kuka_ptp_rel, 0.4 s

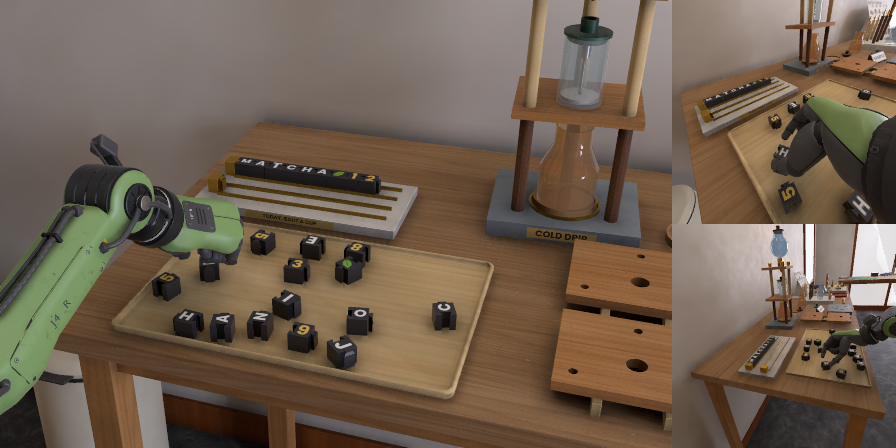R joints -10 8 124 -64 61, 473 -178 47, 41 43 -81, 73 -69 0, 21, tips 15 22 124, 15 72 125, 7 44 74, -10 40 66. Torso joints 682. Base. Camera -246 -778 596, 76 44 -49, 50 -87 0

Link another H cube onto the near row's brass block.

PTP_REL {A1 -0.26, A2 0.19, A3 -3.08, A4 3.34, A5 0.18}
GRIP(20.9)
